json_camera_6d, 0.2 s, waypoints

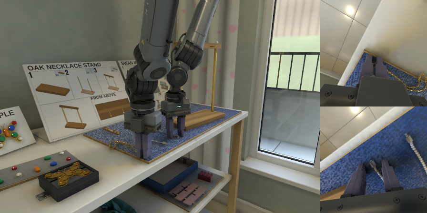R 54 98 795, 0 97 24, -90 11 -43, 34. L -47 133 638, 0 97 24, -93 -9 35, 9. Base. Camera 1108, 0 -97 -24
{"right": {"position": [0.054, 0.098, 0.795], "rotation": [0.444, 0.214, -0.870, -0.896, 0.110, -0.430], "gripper": 0.034}, "left": {"position": [-0.047, 0.133, 0.638], "rotation": [-0.356, 0.228, -0.906, -0.934, -0.087, 0.345], "gripper": 0.009}, "base": [0.000, 0.000, 0.000]}

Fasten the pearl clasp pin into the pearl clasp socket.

{"right": {"position": [0.055, 0.099, 0.795], "rotation": [0.447, 0.215, -0.868, -0.894, 0.111, -0.433], "gripper": 0.000}, "left": {"position": [-0.047, 0.133, 0.638], "rotation": [-0.356, 0.228, -0.906, -0.934, -0.085, 0.346], "gripper": 0.034}, "base": [0.000, 0.000, 0.000]}
